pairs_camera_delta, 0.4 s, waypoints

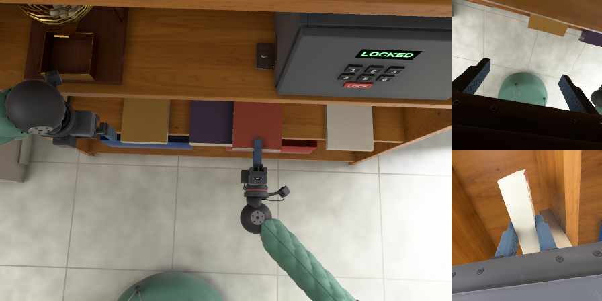R 91 -17 999, 4 -98 20, -1 20 98, 28. L -314 -35 777, 0 18 98, 100 3 0, 110. Camera 1550, 0 -18 -98

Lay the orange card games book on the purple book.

R: position x=-93 y=+4 z=-2 rotation rx=+1.5 ry=-0.1 rz=-0.5 grip=-28 | L: position x=+0 y=+0 z=+0 rotation rx=+0.1 ry=+0.0 rz=+0.0
